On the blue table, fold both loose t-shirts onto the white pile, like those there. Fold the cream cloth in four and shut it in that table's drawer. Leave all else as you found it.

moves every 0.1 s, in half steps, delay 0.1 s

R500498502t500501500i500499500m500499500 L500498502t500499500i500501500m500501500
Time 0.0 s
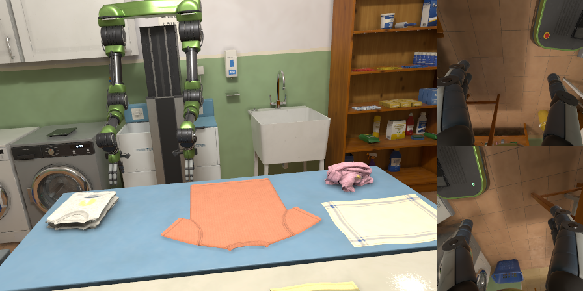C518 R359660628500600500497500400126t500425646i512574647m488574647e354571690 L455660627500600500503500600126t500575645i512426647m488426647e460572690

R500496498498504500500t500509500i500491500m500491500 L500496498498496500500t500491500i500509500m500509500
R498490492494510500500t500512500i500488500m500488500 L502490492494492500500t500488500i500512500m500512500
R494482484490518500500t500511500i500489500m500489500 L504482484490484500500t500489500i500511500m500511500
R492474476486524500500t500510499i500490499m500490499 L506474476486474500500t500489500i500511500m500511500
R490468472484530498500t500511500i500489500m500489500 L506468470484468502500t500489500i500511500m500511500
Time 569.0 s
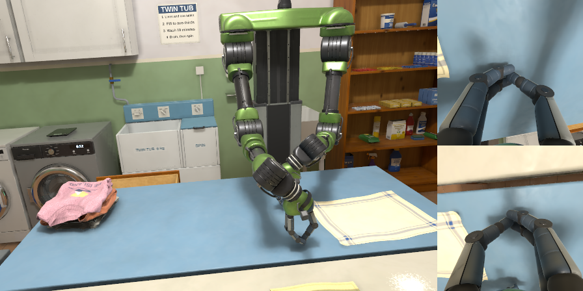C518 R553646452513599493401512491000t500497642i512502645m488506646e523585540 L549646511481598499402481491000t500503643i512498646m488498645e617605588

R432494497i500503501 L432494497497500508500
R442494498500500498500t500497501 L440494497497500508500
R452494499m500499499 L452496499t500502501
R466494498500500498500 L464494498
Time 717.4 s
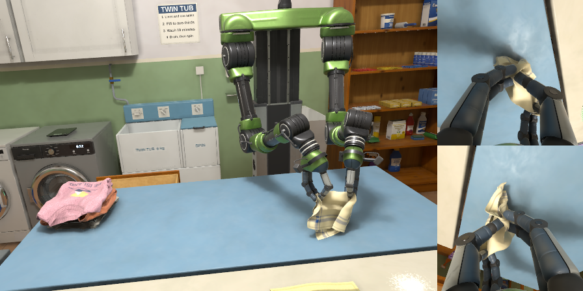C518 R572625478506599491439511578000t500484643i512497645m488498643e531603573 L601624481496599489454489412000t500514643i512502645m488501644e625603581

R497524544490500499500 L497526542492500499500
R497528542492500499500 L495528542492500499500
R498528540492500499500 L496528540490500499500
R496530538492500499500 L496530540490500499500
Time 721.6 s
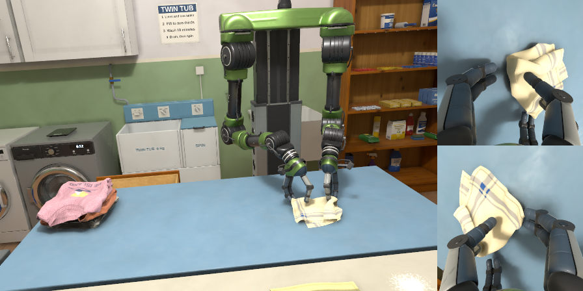C518 R568645514507595471436527572045t500469645i512531646m488530647e513607618 L599645516497595470449472419045t500532646i512470647m488469647e636607629

hold
hold
R500490504 L500490504502500498500
R500478504502498500500 L500478504504500498500
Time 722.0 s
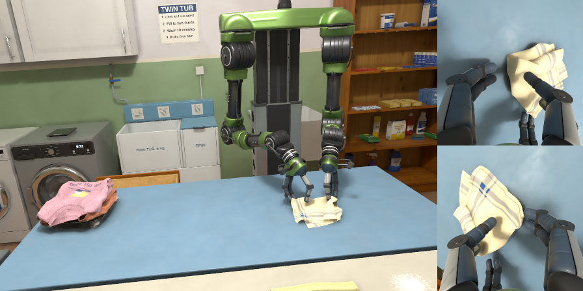C518 R568645514507595471436527572045t500469645i512531646m488530647e513607618 L599645517497595470449473418045t500532646i512470647m488469647e636607629

R497464506506498501500 L500462504506500499500
R496450504508496501500 L502452504508502499500
R494444501512496501500 L504444500512504499500
R490442495514494502500 L509442495514504500500
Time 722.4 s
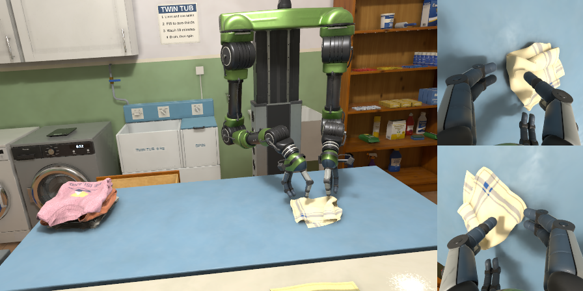C518 R568638515507596474435524572045t500469645i512531646m488530647e514608616 L599638517498597474448477418045t500532646i512470647m488469647e635608626

R486446484516494502500 L515446488516506500500
R481454474516494502500 L524452479516506500500
R476460465516494502500 L529462471516506502500
R474468459514494502500 L534468465516506502500
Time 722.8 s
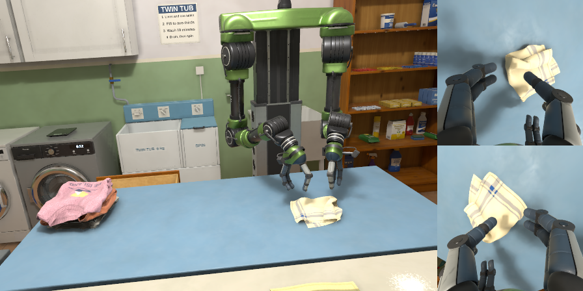C518 R565630511507598483432517571045t500469645i512531646m488530647e519609608 L602630514497598482446484418045t500532646i512470647m488469647e632609617

R474476461512496503500 L532476467512504501500
R477482467510496503500 L527482471510504499500
R483486476 L520486478
R488490483506498501500 L516490484506502499500
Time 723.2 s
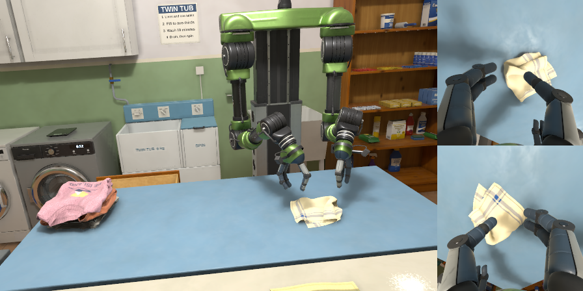C518 R561627505506599489430512571045t500469645i512531646m488530647e522609599 L607627509496599489444489418045t500532646i512470647m488469647e630609608

L511494491
L506496497502500500500
R498498498 L502498500
hold
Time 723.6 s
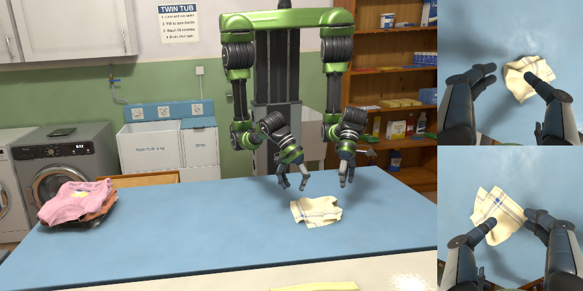C518 R561627504506599491430511571045t500469645i512531646m488530647e523609597 L608627508496599491443490418045t500532646i512470647m488469647e630609606

hold
hold
R492498501 L498500498500506500500t500507500i500492500m500493500
R486498502500498500500 L496502496500514498500
R474500501502496500500 L493506489500524496500
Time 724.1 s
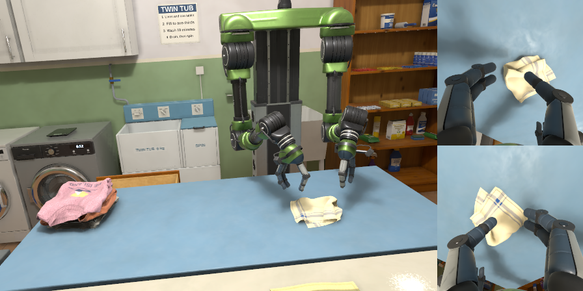C518 R560627504506599491430511570045t500469645i512531646m488530647e523609597 L608627507496599491441490420054t500536646i512465647m488465647e630609605

R466500500502494500500 L490508485501532494500i500497500
R460500498502494498500 L486510482503538494500
R460498498502492498500 L484510482503540494500m500499500
R462498498502492498500 L482510480503540494500
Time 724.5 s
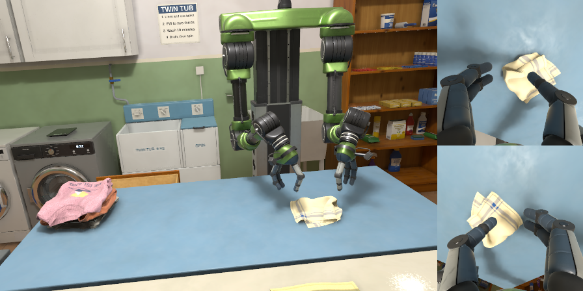C518 R554627503507599492428511568045t500469645i512531646m488530647e522609597 L606629505498600492427493432059t500539645i512462647m488463647e629608600

R462498498502492500500 L480512480503540494500
R464498498504492500500 L478512480503542494500
R464498498504492500500 L478514480503542494500
R466500498504492498500 L476512479502542496500
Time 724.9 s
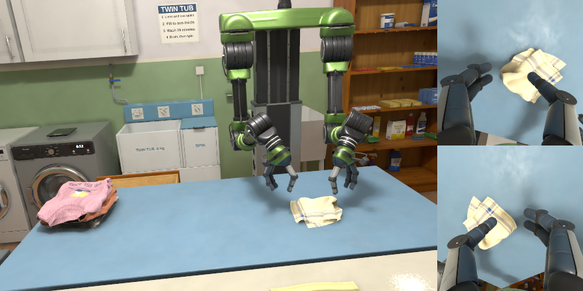C518 R548627503508600494425510565045t500469645i512531646m488530647e522609595 L603631501500600494413497450059t500539645i512462647m488462647e628607593

R468500499502492498500 L472514479502540496500
R468500499502490498500 L466514476502540498500
R470502499502488500500 L461514474500542498500
R472502499502488500500 L459514471500542500500
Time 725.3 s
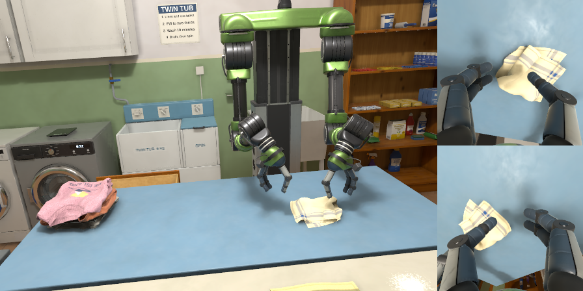C518 R543627502509600496421509561045t500469645i512531646m488530647e521609594 L598633497501600495404499471059t500539645i512462647m488462647e627605586

R472504499504488500500 L455514471502542500500
R474506501504488498500 L459516473502540500500
R474508499504488498500 L462520478502540498500
R474510499502488498500 L471526485500540498500
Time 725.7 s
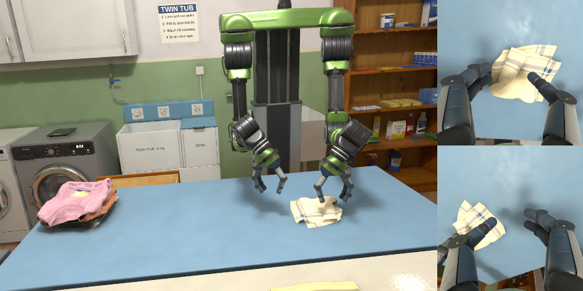C518 R538628502510600499417509556045t500469645i512531646m488530647e521608592 L591636492500600496400500494059t500539645i512462647m488462647e624602578

R472510499502490500500 L479530490500536500500
R476514501 L489536495500524500500
R480514502 L496538500
R486512502500498500500 L500534502
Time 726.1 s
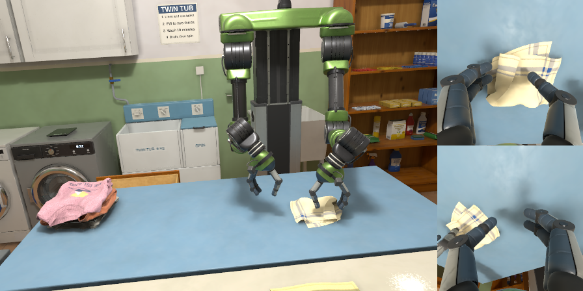C518 R534630501510600500415508552045t500469645i512531646m488530647e520608591 L588642491500600497400501510059t500539645i512462647m488462647e623601575

R490510501 L500526502500502500500
R494506501
hold
hold
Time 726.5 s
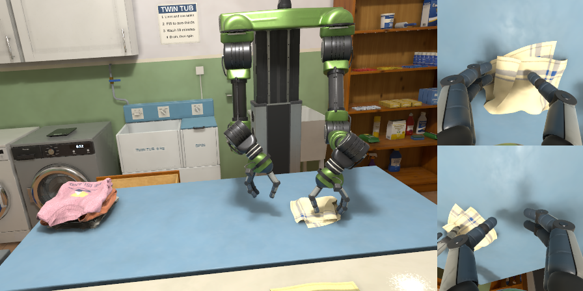C518 R533632501510600500415508552045t500469645i512531646m488530647e520608591 L588645491500600497401501511059t500539645i512462647m488462647e623601575

L502500502
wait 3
L500500502
L500502502500500498500
L498506502502500498500
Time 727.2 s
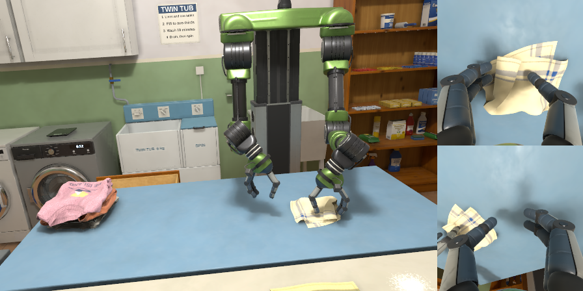C518 R533632501510600500415508552045t500469645i512531646m488530647e520608591 L588646491501600497401501511059t500539645i512462647m488462647e623601575

L498510504502500496500
L498512504504500496500
L498512504
L498510504502500496500
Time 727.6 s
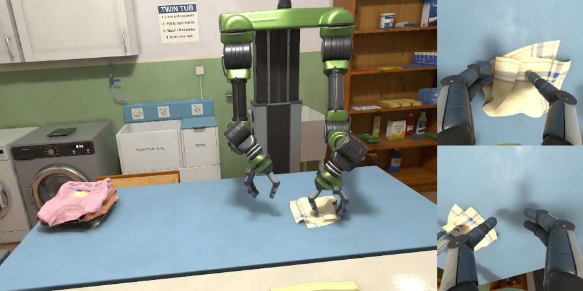C518 R533632501510600500415508552045t500469645i512531646m488530647e520608591 L588647491502600499401503511059t500539645i512462647m488462647e622600574

L500506502502500498500
L500504502502500498500
L500504502
hold
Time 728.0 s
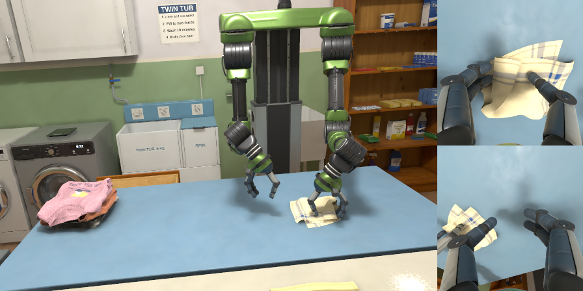C518 R533632501510600500415508552045t500469645i512531646m488530647e520608591 L587649491504600500401504511059t500539645i512462647m488462647e622600573

hold
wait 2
L502498502t500495500i500505500m500505500
L504498502500500498500
Lt500495500i500505500m500505500
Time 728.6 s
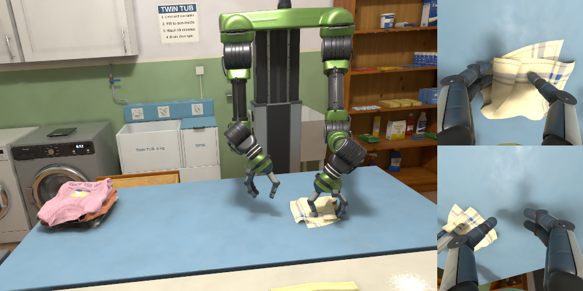C518 R533632501510600500415508552045t500469645i512531646m488530647e520608591 L587649491504600500401504511056t500537646i512464647m488464647e622600573

L504498502t500495500i500505500m500505500
L504498502t500495500i500505500m500505500
Lt500495500i500505500m500505500
L506500503t500495500i500505500m500505500
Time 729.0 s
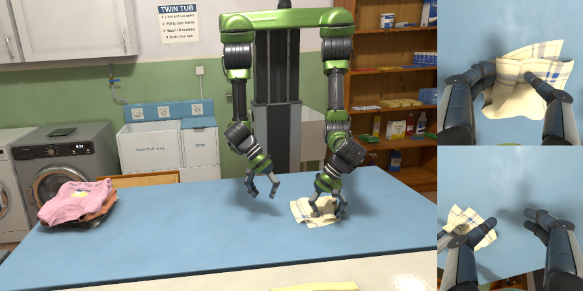C518 R533632501510600500415508552045t500469645i512531646m488530647e520608591 L588649491505600500401504511045t500531646i512469647m488470647e622600573

Lt500495500i500505500m500505500
Lt500495500i500505500m500505500
L504498500t500495500i500505500m500505500
L504498500t500495500i500505500m500505500
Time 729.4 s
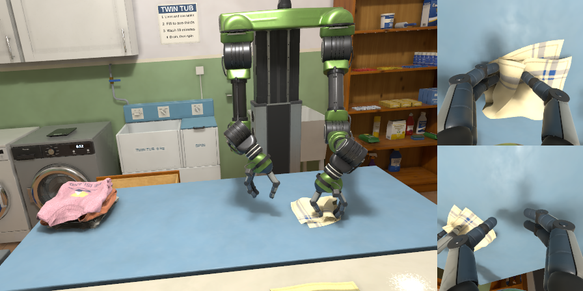C518 R533632501510600500415508552045t500469645i512531646m488530647e520608591 L588649491505600500401504511033t500526646i512475647m488475647e622600573

L506498501t500495500i500505500m500505500
Lt500495500i500505500m500505500
Lt500495500i500505500m500505500
L504500502t500495500i500505500m500505500
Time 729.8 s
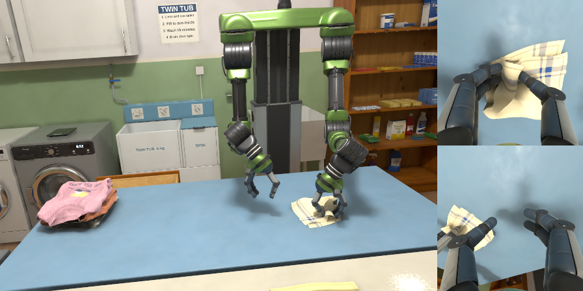C518 R533632501510600500415508552045t500469645i512531646m488530647e520608591 L589649491505600500401504511022t500520646i512480647m488481647e622600573

L504500502t500495500i500505500m500505500
L506500503t500495500i500505500m500506500
Lt500494500i500505500m500506500
L504498502t500494500i500506500m500506500
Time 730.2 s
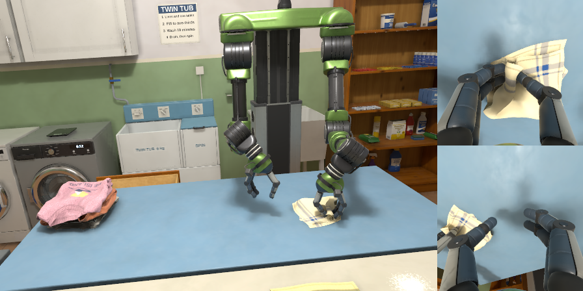C518 R533632501510600500415508552045t500469645i512531646m488530647e520608591 L590649491505600500401505511012t500515646i512485647m488486647e623600574

L504498500t500494500i500506500m500506500
Lt500493499i500507499m500506499
Lt500493499i500507499m500506499
L502498502t500494499i500506499m500506499
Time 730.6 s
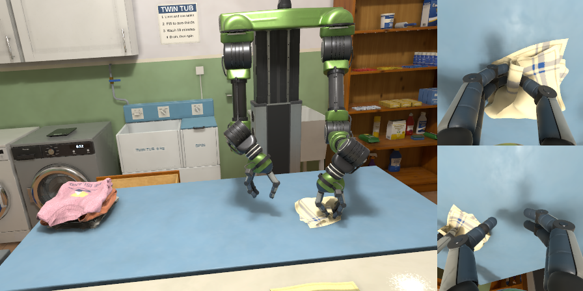C518 R533632501510600500415508552045t500469645i512531646m488530647e520608591 L590649491505600500401505511001t500509646i512491647m488491647e623600573

Lt500498499i500507499m500507499
Li500508499m500508499
Lt500496498i500504498m500504498
Lt500485494i500510495m500510495
Lt500475487i500517490m500517490
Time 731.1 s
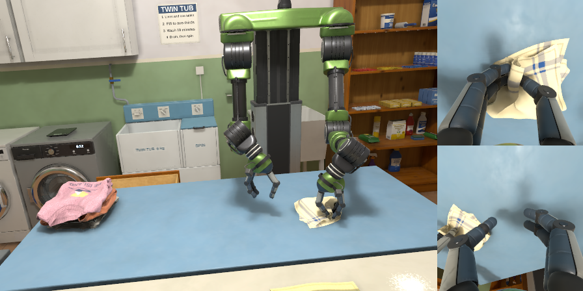C518 R533632501510600500415508552045t500469645i512531646m488530647e520608591 L590649491505600500401505511000t500510647i512493648m488492648e623600574

Lt500469481i500523487m500524487
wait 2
L502494502t500470482
L502490502
L502482504500500502500
L501476506
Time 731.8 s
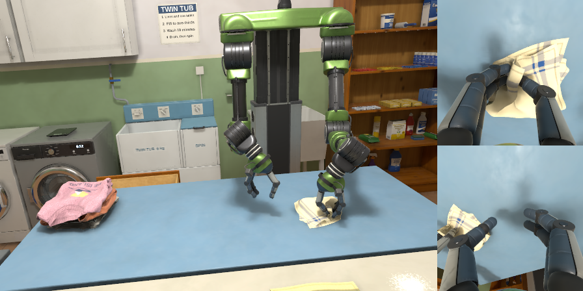C518 R533632501510600500415508552045t500469645i512531646m488530647e520608591 L590648491504600501401504511000t500509646i512493647m488492648e623600574

L501472506
L501470506
L501470508
L501470510
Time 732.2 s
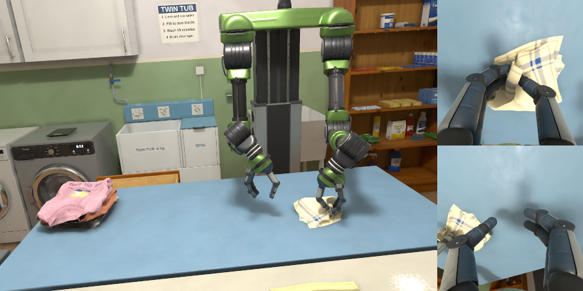C518 R533632501510600500415508552045t500469645i512531646m488530647e520608591 L590643492504600500401504511000t500509646i512493647m488492648e623600574

L501474510
L501478508
L501482508
L501486506
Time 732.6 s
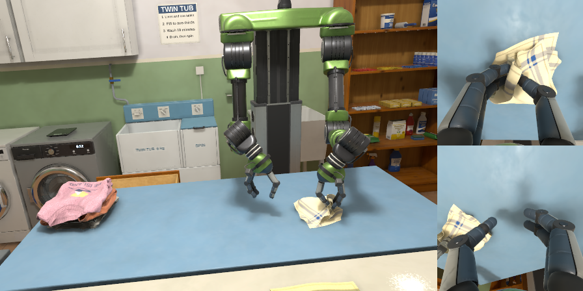C518 R533632501510600500415508552045t500469645i512531646m488530647e520608591 L590640493504600500401504511000t500509646i512493647m488492648e623600574

hold
hold
hold
L501490506
L501482510
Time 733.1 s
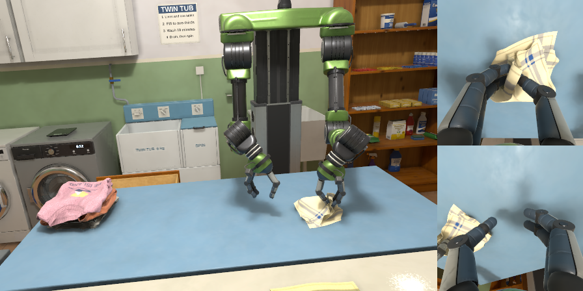C518 R533632501510600500415508552045t500469645i512531646m488530647e520608591 L590639494504600500401504511000t500509646i512493647m488492648e623601574

L500470516
L498462522500498502500
L497458528
L496456534500496502500
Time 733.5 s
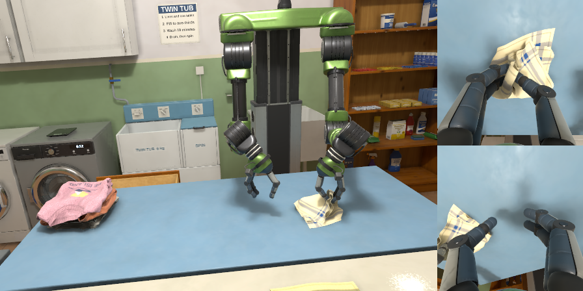C518 R533632501510600500415508552045t500469645i512531646m488530647e520608591 L590634496503600500401503510000t500509646i512493647m488492648e623601576

L496458538
L496460540502496502500
L495462542504496502500
L493464542506496503500
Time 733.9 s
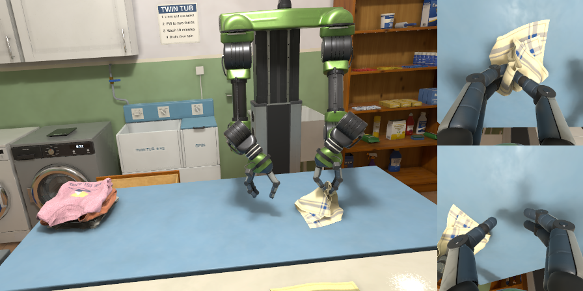C518 R533632501510600500415508552045t500469645i512531646m488530647e520608591 L590628502502600500400502508000t500509646i512493647m488492648e623602579

L493466544506496503500
L493470546504496502500
L493476549504494502500
L492482551504494502500
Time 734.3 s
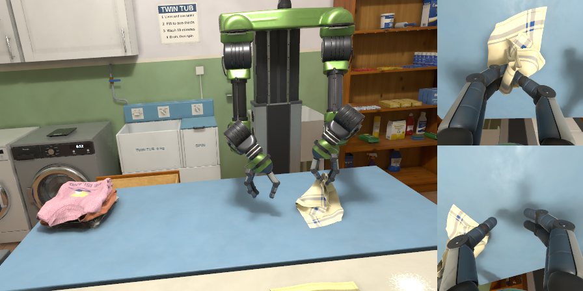C518 R533632501510600500415508552045t500469645i512531646m488530647e520608591 L588623508501600503400501506000t500509646i512493647m488492648e624604583

L492490553504494502500
L492498553
L490502555502496500500
L490506555502496500500
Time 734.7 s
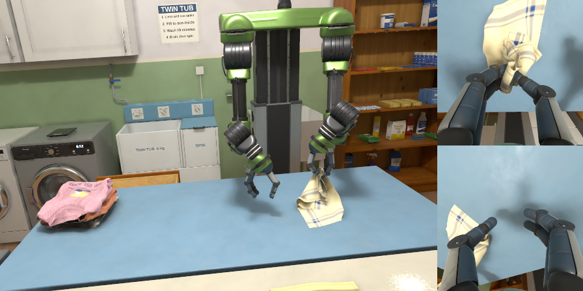C518 R533632501510600500415508552045t500469645i512531646m488530647e520608591 L587621516500600504400500503000t500509646i512493647m488492648e624606589

L492508553500494500500
L492512553
L492514553500494500500
L494516554
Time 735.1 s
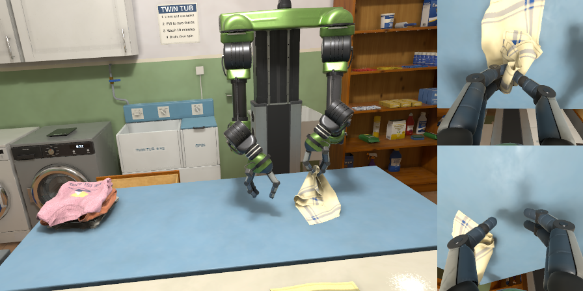C518 R533632501510600500415508552045t500469645i512531646m488530647e520608591 L585623525500600505400500500000t500509646i512494647m488492648e626607596

L496520552500494500500
L497526548
L495530546498496500500
L495534542498496500500
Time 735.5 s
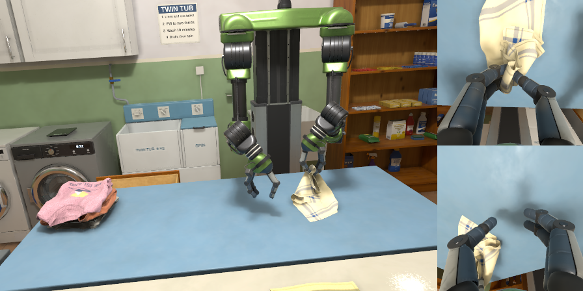C518 R533632501510600500415508552045t500469645i512531646m488530647e520608591 L584626533500600505400500497000t500509646i512494647m488492648e628609605

L497536542498496500500
L500538540498496500500i500521489
L500538540498496500500
L500540538496496500500
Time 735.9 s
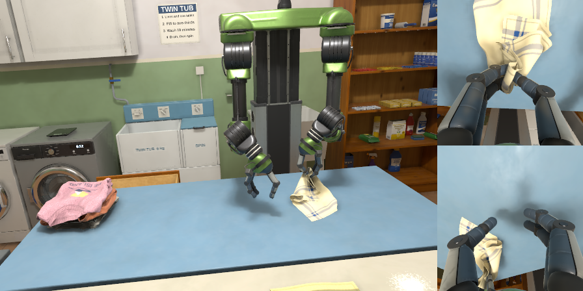C518 R533632501510600500415508552045t500469645i512531646m488530647e520608591 L584632539500600503400500495000t500507645i512494646m488494647e631609613

L500540536496496500500
L502542536496496502500
L502542534496496502500
L502542534496498500500
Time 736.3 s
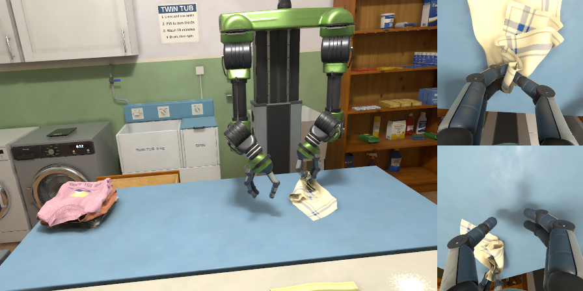C518 R533632501510600500415508552045t500469645i512531646m488530647e520608591 L584640545500600501400500492000t500507645i512494646m488494647e635608622

L503536530496498500500
L501532526
L502524520
L502518516
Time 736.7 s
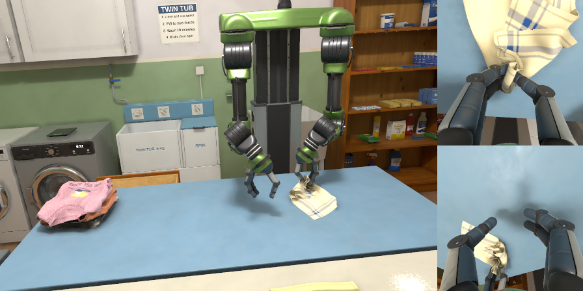C518 R533632501510600500415508552045t500469645i512531646m488530647e520608591 L584645549500600500400500492000t500507645i512494646m488494647e638608627

L501510510
hold
hold
hold
